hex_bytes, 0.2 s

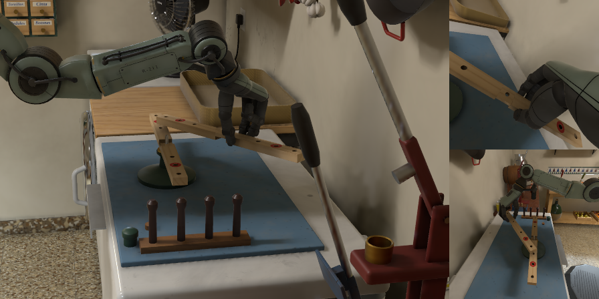R 46 530 1508, 0 100 0, 69 0 72, 25, tips 20 32 148, 31 76 150, 9 76 150, -13 51 67. Base. Camera 681, 1 35 94, 100 -3 0

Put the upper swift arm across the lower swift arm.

8FD7D77C580B81063FE88800800800800800800800800800800800800800800800
